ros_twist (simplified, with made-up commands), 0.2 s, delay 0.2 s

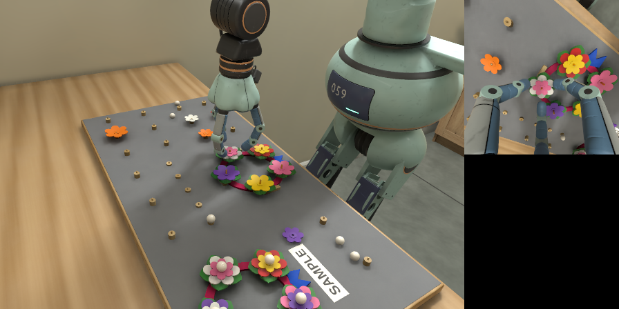R 437 48 56, 1 0 -100, -3 100 0, 44, tips 0 -30 147, 26 15 147, -26 15 146. Base. Camera 752 558 437, -44 -70 -56, -86 50 5

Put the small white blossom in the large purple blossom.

twist: {linear: {x: 0.005, y: -0.131, z: 0.024}, angular: {x: -0.02, y: 0.01, z: 0.22}}
gripper: {position: 0.046}
thumb: {thumb_x: 0.000, thumb_y: 0.000, thumb_z: 0.000}
index: {index_x: 0.000, index_y: 0.000, index_z: 0.000}
middle: {middle_x: 0.000, middle_y: 0.000, middle_z: 0.000}
cmd_vel: {linear: {x: 0.000, y: 0.000}, angular: {z: 0.00}}
